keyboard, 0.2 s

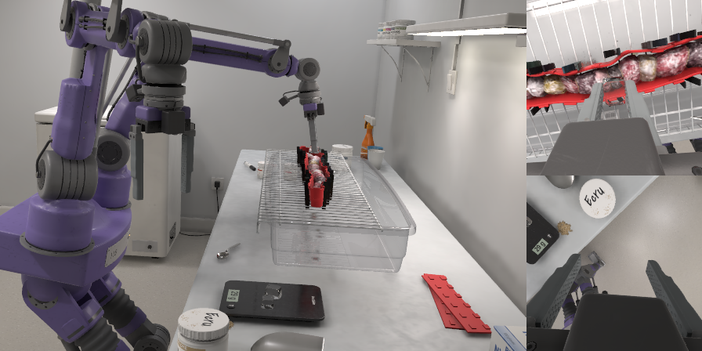R -155 248 930, 0 100 0, -76 0 -65, 80. L 176 308 1743, 18 98 -3, -13 0 -99, 26. Camera 561, 1 23 97, 100 -6 0

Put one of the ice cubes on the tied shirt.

L> d2 f4 w44 x9
